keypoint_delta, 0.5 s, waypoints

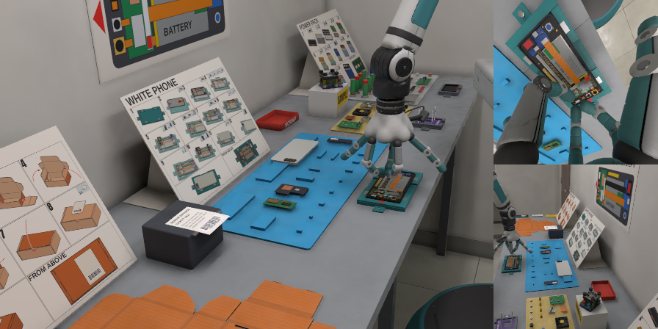R 289 517 1113, 0 100 0, -46 0 -89, 14, tips 0 -15 133, 113 -37 129, 9 12 133, -9 13 133, -111 -36 131. Base. Camera 576, -2 39 92, 100 6 0

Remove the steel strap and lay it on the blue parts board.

R500546502503499503499499495t500500500i500500500m500500500r500500500l497499497 B500500500
